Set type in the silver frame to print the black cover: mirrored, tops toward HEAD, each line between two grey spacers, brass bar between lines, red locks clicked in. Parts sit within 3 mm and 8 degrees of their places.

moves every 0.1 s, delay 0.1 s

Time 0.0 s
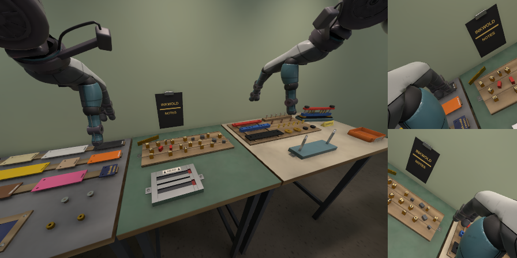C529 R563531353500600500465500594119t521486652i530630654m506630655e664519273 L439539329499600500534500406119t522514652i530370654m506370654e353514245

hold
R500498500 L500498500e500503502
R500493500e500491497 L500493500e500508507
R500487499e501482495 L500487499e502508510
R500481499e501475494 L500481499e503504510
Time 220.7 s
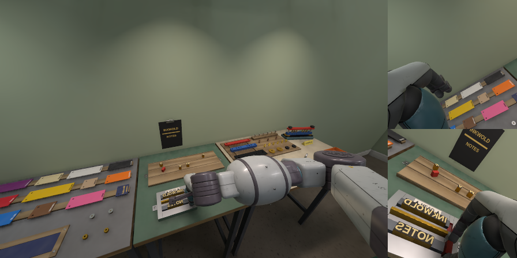C529 R497639342497600501483498599009t521536653i523577655m509554588e618582327 L373529298499600500534500406119t522514652i530370654m506370654e335537188

Rt500499500i500501500
Rt500499500i500502500
Rt500497500i499503500
Rt500496500i499505500m500500501
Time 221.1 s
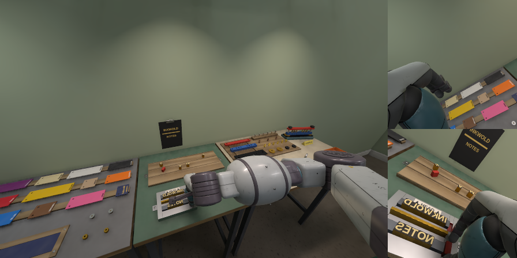C529 R497638342497600501483498599012t521534653i523579655m509554588e618582327 L373529298499600500534500406119t522514652i530370654m506370654e335537188

Rt500498500m500500503
Ri500503500
Rm500500503
Ri500501500
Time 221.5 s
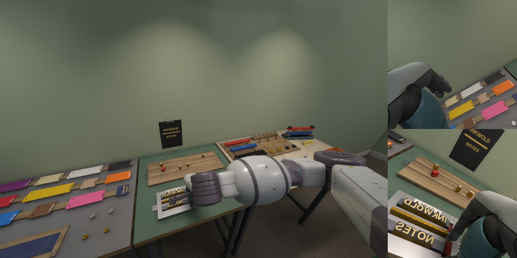C529 R497638342497600501483498599017t521531653i523584655m509554591e618582327 L373529298499600500534500406119t522514652i530370654m506370654e335537188

Rm500500502
R500496500
R500491500
R499485501500501500500
R497481503500502500500
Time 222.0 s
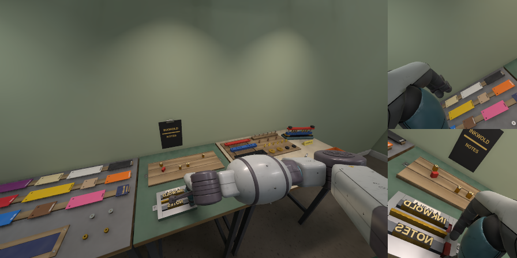C529 R497637342497600501483498599017t521532653i523585655m509554593e618581327 L373529298499600500534500406119t522514652i530370654m506370654e335537188

R492483509500504500500
R485489517500507500500e478498514
R477495527500510499500e466502519
R471498533501513499500e457507520
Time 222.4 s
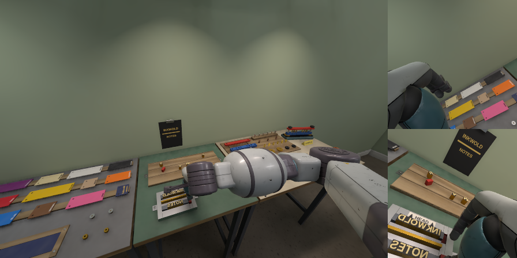C529 R494630346497600502489498599017t521532653i523585655m509554593e613580331 L373529298499600500534500406119t522514652i530370654m506370654e335537189

R467500537501515499500e452509520
R467500538501515499500e451507518
R467500537501515499500e451507516
R467499538501516500500e450505514
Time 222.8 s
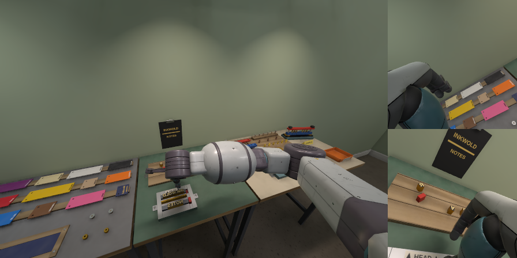C529 R481630361498600502509498600017t521532653i523585655m509554593e595583339 L373529298499600500534500406119t522514652i530370654m506370654e335537188

R466500538502516500500e450504512
R467502538502515499500e450503509
R468505536502514499500e451503506
R471505533501514500500e455502504
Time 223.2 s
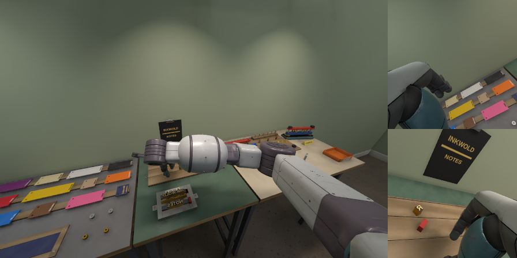C529 R469630375499600503529498596017t521532653i523585655m509554593e574584344 L373529298499600500534500406119t522514652i530370654m506370654e335537189

R477506526501511500500
R485506518502507500500
R492504509502503500500
R498502504501501500500
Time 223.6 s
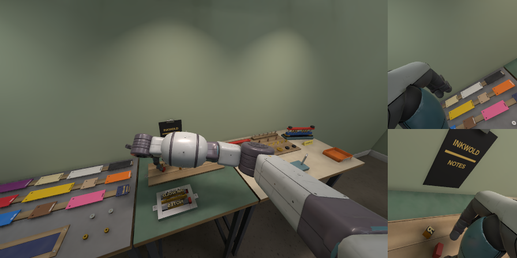C529 R459632388501600503545497589017t521532653i523585655m509554593e559585346 L373530298499600500534500406119t522514652i530370654m506370654e335537188

R500501501
hold
hold
hold
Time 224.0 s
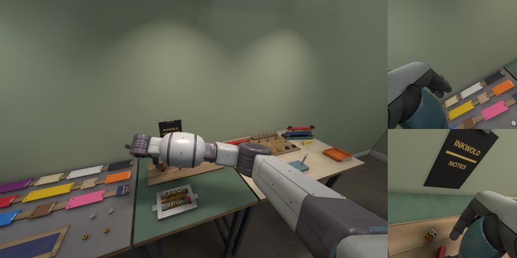C529 R457633390501600504547496588017t521532653i523585655m509554593e557586346 L373529298499600500534500406119t522514652i530370654m506370654e335537188

R500503500
R500506500500501500500
R500510500
R500512500
R500512500
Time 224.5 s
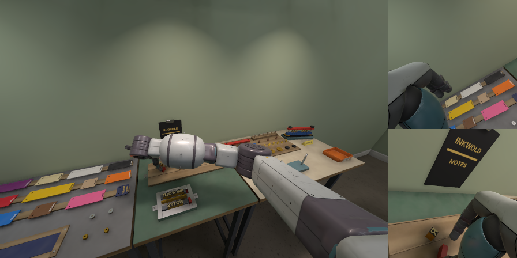C529 R457635390501600504547496588017t521532653i523585655m509554593e557587345 L373529298499600500534500406119t522514652i530370654m506370654e335537188

R500511500
R500508500
R501505500
R500502500
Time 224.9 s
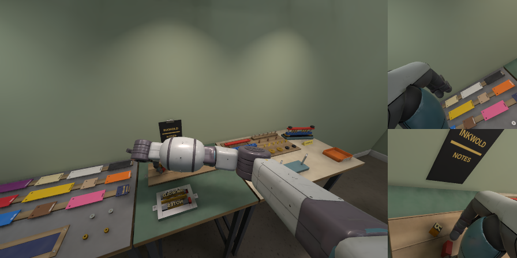C529 R457640389501600504547496588017t521532653i523585655m509554593e557589344 L373529298499600500534500406119t522514652i530370654m506370654e335537188

hold
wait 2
Rt500504500i500496500
Rt500506500i500494500
hold
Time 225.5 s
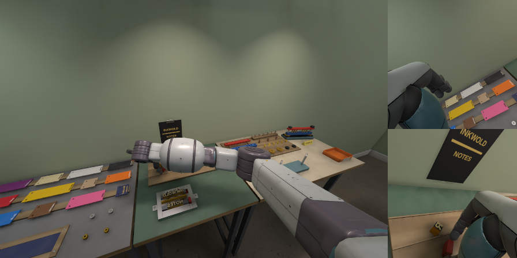C529 R457641390501600504547496588016t521532653i523584655m509554593e557590344 L373529298499600500534500406119t522514652i530370654m506370654e335537188

Rt501505500i501494500
Rt501505500i501494500
Rt500502499i500497499m500500499
R500498500i500498499m500500497e501496502
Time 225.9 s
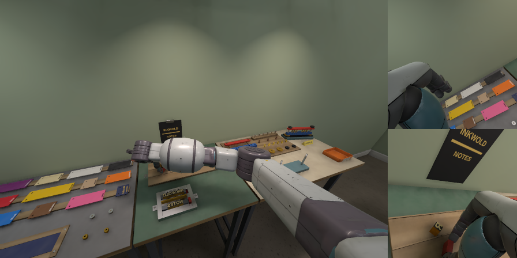C529 R457640390501600504547496588008t521537654i523579656m509554593e557590344 L373529298499600500534500406119t522514652i530370654m506370654e335537188

R500494500
R501486500m500500497
R502479498500499501500
R507479494500497501500
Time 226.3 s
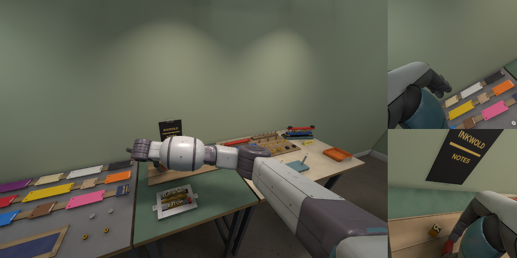C529 R457638389501600504547496588009t521537653i523578655m509554590e557588345 L373529298499600500534500406119t522514652i530370654m506370654e335537188

R514483487500493502500
R523490480499489503500e540495498
R531496474498485505500e555496494
R536499471498483505500e563498489
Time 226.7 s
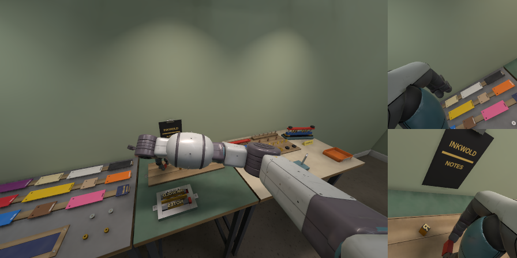C529 R463630384498600504539497592009t521537653i523578655m509554589e568585345 L373529298499600500534500406119t522514652i530370654m506370654e335537188

R538501468497482505500e566498485
R537501468496482506500e566497481
R536502468496482506500e566494478
R536503469496482505500e563491475
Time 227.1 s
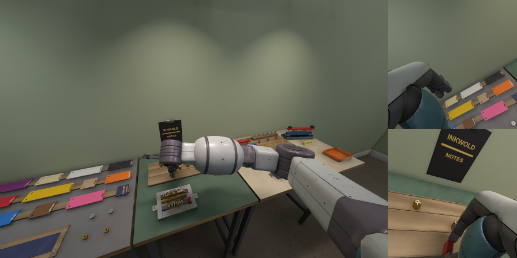C529 R477630371490599500515502599009t521537653i523578655m509554589e594584339 L373529298499600500534500406119t522514652i530370654m506370654e335537188

R535504470496482504500e560488473
R530505474496484504500
R523505480496488503500
R514505488497493502500
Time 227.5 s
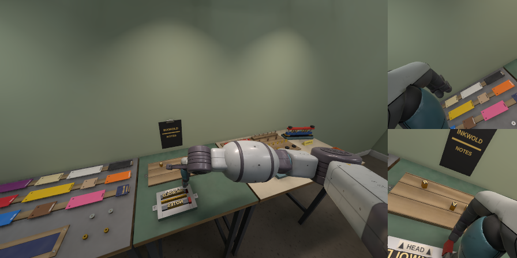C529 R491632359485599493490506599009t521537653i523578655m509554589e617580328 L373529298499600500534500406119t522514652i530370654m506370654e335537188

R506504495
R501502499499499501500
hold
hold
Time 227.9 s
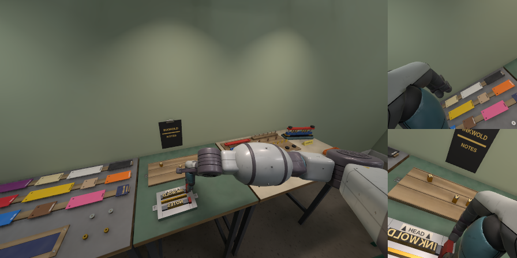C529 R494633355483598489483508598009t521537653i523578655m509554589e624579324 L373529298499600500534500406119t522514652i530370654m506370654e335537188

hold
R500505501501500501500
R500509501
R500510500501500501500
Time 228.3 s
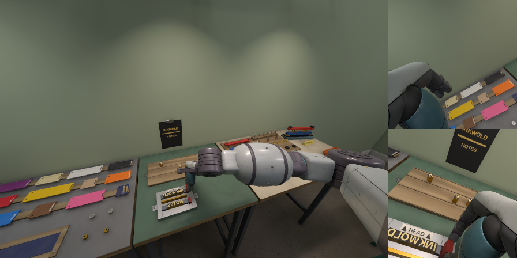C529 R494633355483598490483507598009t521537653i523578655m509554589e624579324 L373529298499600500534500406119t522514652i530370654m506370654e335537188

R500507500
R499505500
R498503499
R498503499
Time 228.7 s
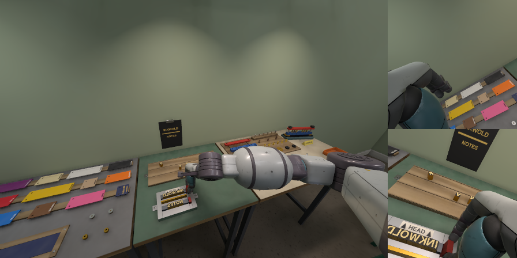C529 R494637355482598490483506598009t521537653i523578655m509554589e624581323 L373529298499600500534500406119t522514652i530370654m506370654e335537188

R499503500
R501502502
R501501502501500499500
R499501500504500496500
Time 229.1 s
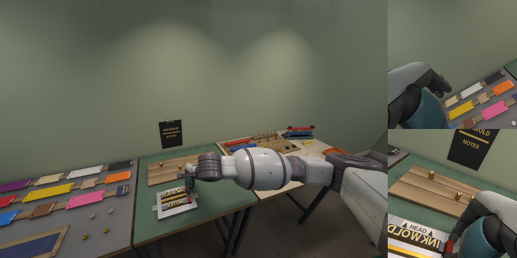C529 R494638355482598490483506598009t521537653i523578655m509554589e624581323 L373529298499600500534500406119t522514652i530370654m506370654e335537188

R497501497508500492500e484503510
R495501496511501490500
R495501496511501490500
R497501497507500493500
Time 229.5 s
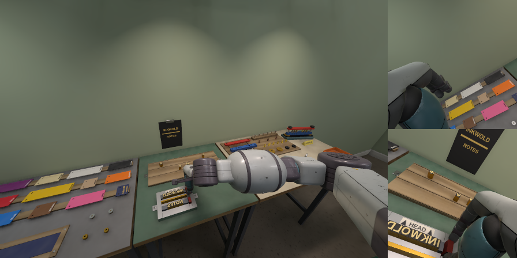C529 R493639355491600500483498599009t521537653i523578655m509554589e619583326 L373529298499600500534500406119t522514652i530370654m506370654e335537188

hold
hold
hold
Rt501501500m500500499
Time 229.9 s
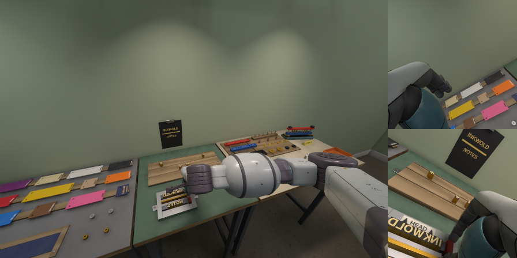C529 R493639355497600506483493598009t521537653i523578655m509554589e615584328 L373529298499600500534500406119t522514652i530370654m506370654e335537188

Ri500499500
Rt500499500i500501500m500500501
Rm500500501
Rt500498500i500501500
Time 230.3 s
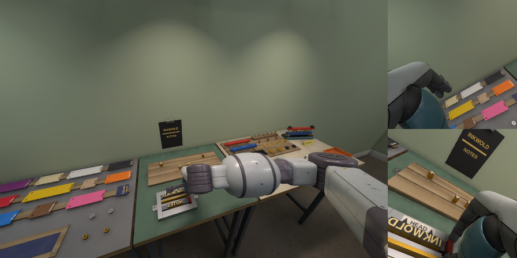C529 R493639355497600506483494598009t521537653i523579655m509554588e615584328 L373529298499600500534500406119t522514652i530370654m506370654e335537188

Ri500501500
Rt500496500i499503500
Rt500496500
Rt500495500
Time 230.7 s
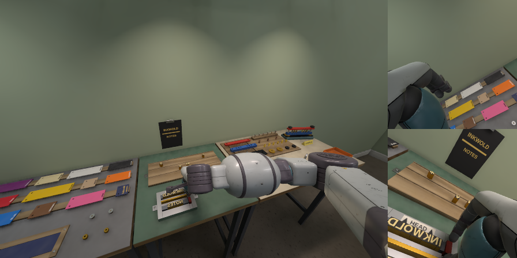C529 R493639355497600506483494598011t520536653i523580655m509554589e615584328 L373529298499600500534500406119t522514652i530370654m506370654e335537188

Ri500501500
R500499500
R500495500
R500489500
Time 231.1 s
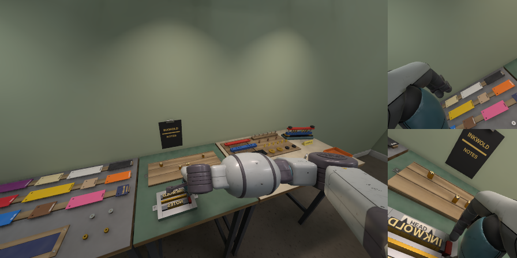C529 R493639355497600506483494598016t520532653i523583655m509554589e615584328 L373529298499600500534500406119t522514652i530370654m506370654e335537188

R500481499499500500500t501500501
R502475496498500500500t501502500i500501499e501486505
R506477489493498498500i500501500m500500502
R511484479488495497500
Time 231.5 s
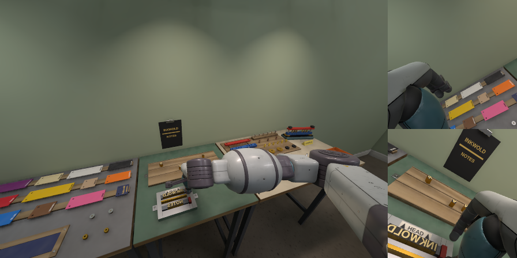C529 R493633354497600505483494598017t520530653i523583655m509554589e615581329 L373529298499600500534500406119t522514652i530370654m506370654e335537188

R514493471484494496500m499500503
R517499467482493495500
R514502471484494495500
R510501479488495496500
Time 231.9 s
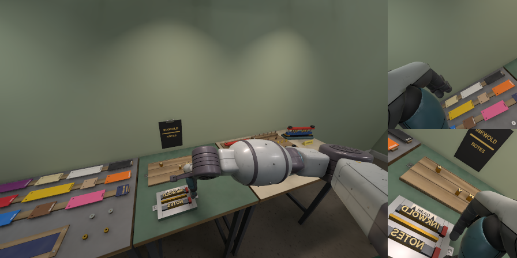C529 R499627342503599485476515596016t521532653i523584655m508554592e620576328 L373529298499600500534500406119t522514652i530370654m506370654e335537188

R506502488492497497500
hold
hold
R500500500
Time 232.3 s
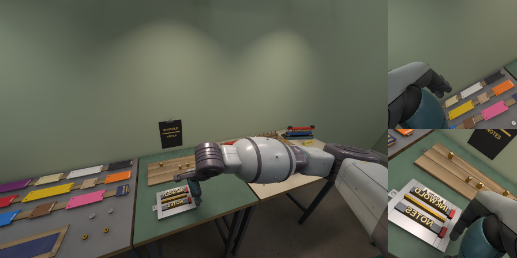C529 R502628335507596473472527592016t521532653i523584655m508554592e621575327 L373529298499600500534500406119t522514652i530370654m506370654e335537188

hold
hold
Rt506502501i500503500m500500502
Rt535518497i499528500m500501517
Rt558541482i503562489m497537555
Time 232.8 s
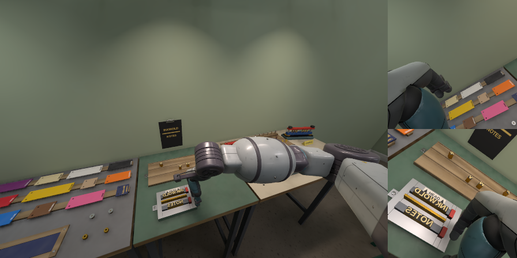C529 R502628335507596473472528592016t522533653i523584655m508554593e621575327 L373529298499600500534500406119t522514652i530370654m506370654e335537188

Rt557562462i507576474m496601553
Rt527571448i512557472m499624517
Rt495558454i511530479m501594482
Rt484534473i508511490m502539478
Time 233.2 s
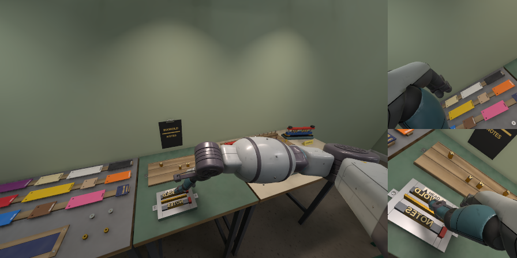C529 R502628335507596473472528592039t591605609i532666631m505663647e621575327 L373529298499600500534500406119t522514652i530370654m506370654e335537188

Rt490512491i504502498m501508493
Rt495497506i503491508m500476514
Rt491485517i503483514m500407518
Rt480477521i503470520m501373472
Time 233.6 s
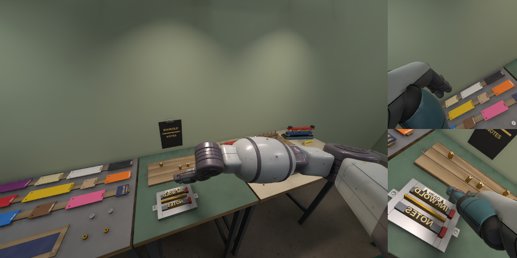C529 R502628335507596473472528592023t575623597i538666631m506667643e621575327 L373529298499600500534500406119t522514652i530370654m506370654e335537188

Rt473475519i502476515m502402430
Rt478485507m501459433
Rt489494501i500492504
Rt496497499m500500492
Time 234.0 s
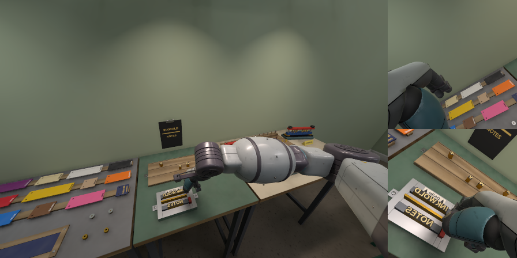C529 R502628335507596473472528592000t546598617i541640648m508550585e621575327 L373529298499600500534500406119t522514652i530370654m506370654e335537188

Rt499498501
R500503501t499498501e500498500
R500509501500501500500
R500512501
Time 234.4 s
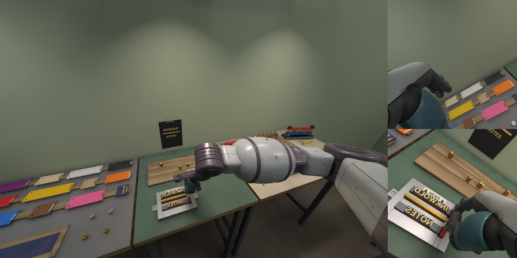C529 R502629336507596473472528592000t545596617i540636650m508550581e621575327 L373529298499600500534500406119t522514652i530370654m506370654e335537188

R500512501
R500509501
R500509500
R501513499
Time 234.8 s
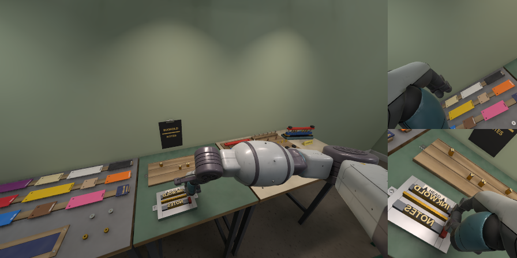C529 R502632336506596474473527592000t544596617i540636650m508550581e621577327 L373529298499600500534500406119t522514652i530370654m506370654e335537189

R501516499
R501518500
R501519501i501502499
R501519501
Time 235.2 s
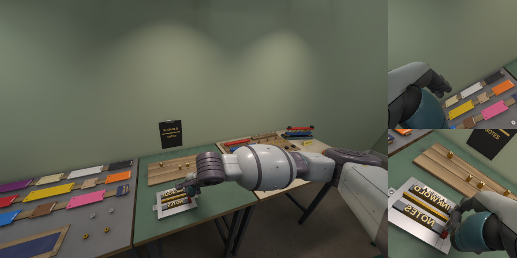C529 R501634337504598479472521594000t544596617i539634650m508550581e622578326 L373529298499600500534501406119t522514652i530370654m506370654e335537189

R501519501
Ri502503499
hold
Ri503503499
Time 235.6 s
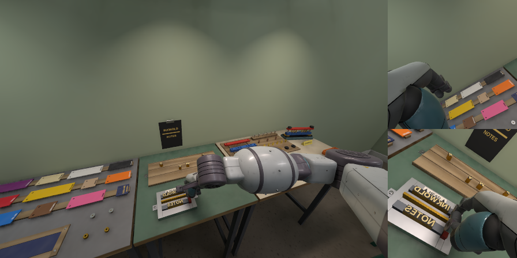C529 R501635337503598482472518594000t544596617i539634650m508550581e623579326 L373529298499600500534501406119t522514652i530370654m506370654e335537190

R501512502
R501503502i503504499
R500495501e491492509
R500487500i502504499
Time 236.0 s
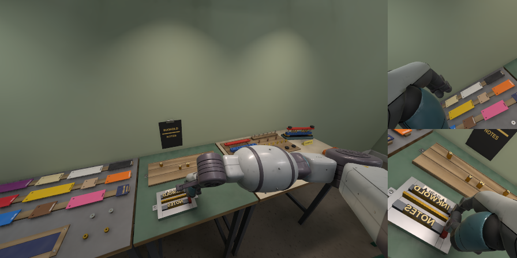C529 R502634337504598480472521594000t544596617i540635650m508550581e623578325 L373529298499600500534500406119t522514652i530370654m506370654e335537189

R502484494495500497500i501501500
R505487484i499499500
R508494475i498498501
R509500472
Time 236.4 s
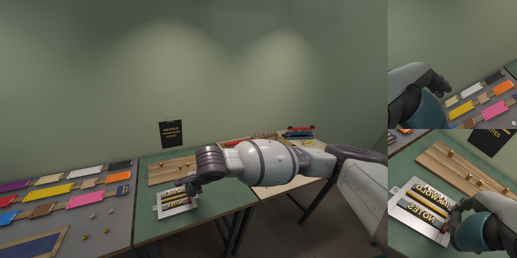C529 R503628332507596474473527592000t544596617i541637649m508550581e622575327 L373529298499600500534500406119t522514652i530370654m506370654e335537189

R508505477i499499500
R505508486i500499500
R502509494
R500509498
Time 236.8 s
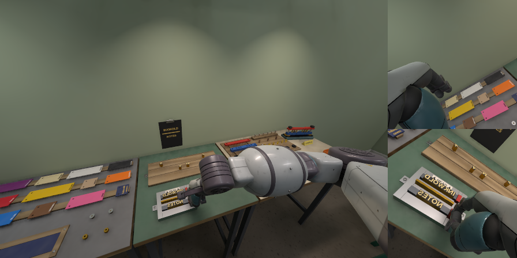C529 R506630323507596474473527592000t544596617i540636650m508550581e624577324 L373529298499600500534500406119t522514652i530370654m506370654e335537188

R500510500
R500510500e501501499
R501513500
R500516500
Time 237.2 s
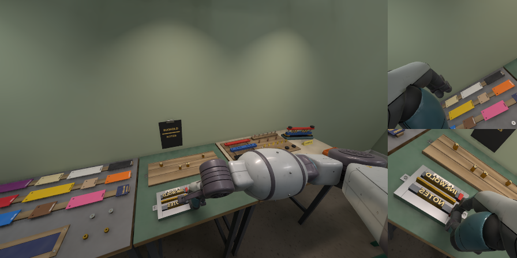C529 R506633324506597475473526593000t544596617i540635650m508550581e625578324 L373529298499600500534500406119t522514652i530370654m506370654e335537189

R500517500
R501519501i501502499
R501519501i502503499
R501519501
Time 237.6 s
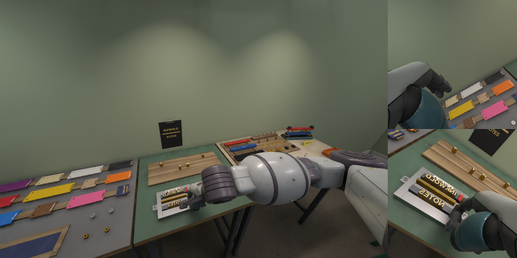C529 R505634324504598480472521594000t544596617i539634650m508550581e626579324 L373529298499600500534501406119t522514652i530370654m506370654e335537189

Ri503504499
Ri503503499
Ri503504499
R501512502
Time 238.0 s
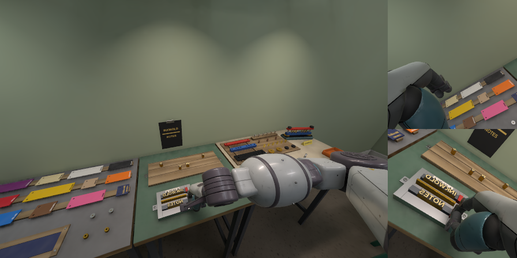C529 R505635324503598482472518594000t544596617i539633650m508550581e626579323 L373529298499600500534501406119t522514652i530370654m506370654e335537190

R501503502
R500494502i503505499
R499487502
R499484501i500501500
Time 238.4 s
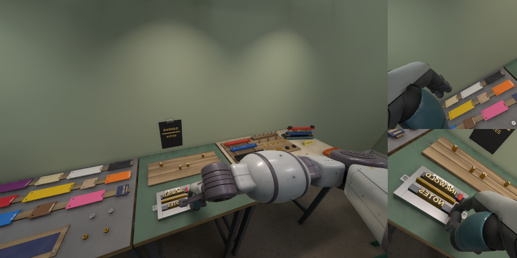C529 R506632323506597476473524593000t544596617i542638649m508550581e626578323 L373529298499600500534500406119t522514652i530370654m506370654e335537188

R500486500i499498500
R501488500i498498500e499491504
R501487501500499500500i499498500
R504487507501496500500
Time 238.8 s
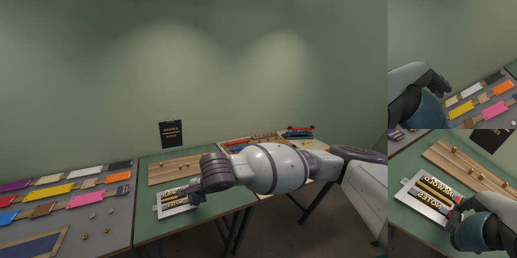C529 R506627323507596474473527592000t544596617i541637649m508550581e624575325 L373529298499600500534500406119t522514652i530370654m506370654e335537189

R509490514503492501500
R516494522505487502500
R522497529507482503500
R526499534508480505500
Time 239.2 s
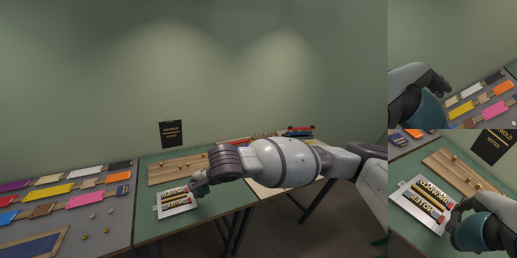C529 R511623330509598480459522589000t544596617i540636649m508550581e631570321 L373529298499600500534500406119t522514652i530370654m506370654e335537188

R527500536508479506500
R526501536507479506500
R525502535507479506500
R522501531506482506500
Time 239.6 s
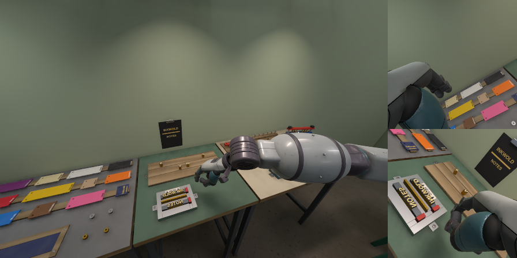C529 R521622345506600493433509574000t544596617i540636649m508550581e647562306 L373529298499600500534500406119t522514652i530370654m506370654e335537188

R518501524505487506500
R511501515503492504500
R505501506
R501500502500499501500
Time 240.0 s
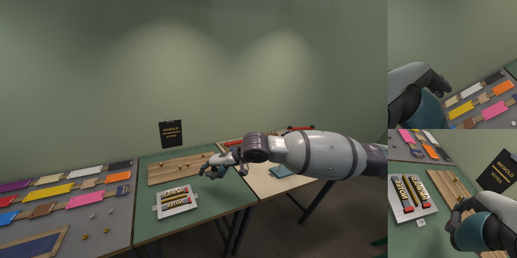C529 R528622354501600500421500562000t544596617i540636649m508550581e654557297 L373529298499600500534500406119t522514652i530370654m506370654e335537188

hold
hold
hold
hold
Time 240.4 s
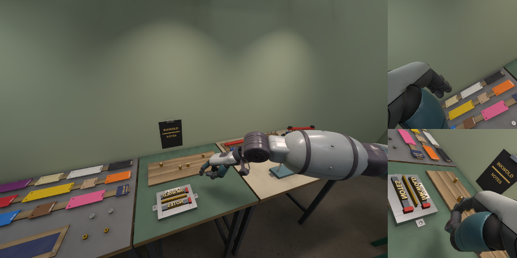C529 R528622355500600500421500561000t544596617i540636649m508550581e655557296 L373529298499600500534500406119t522514652i530370654m506370654e335537188

hold
hold
hold
hold
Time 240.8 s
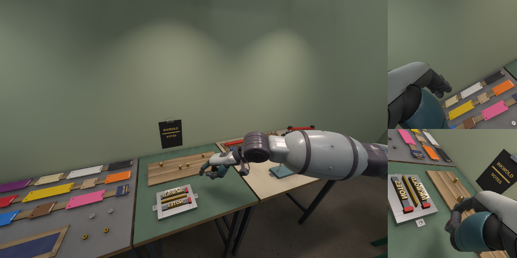C529 R528622354500600500421500561000t544596617i540636649m508550581e655557296 L373529298499600500534500406119t522514652i530370654m506370654e335537188

hold
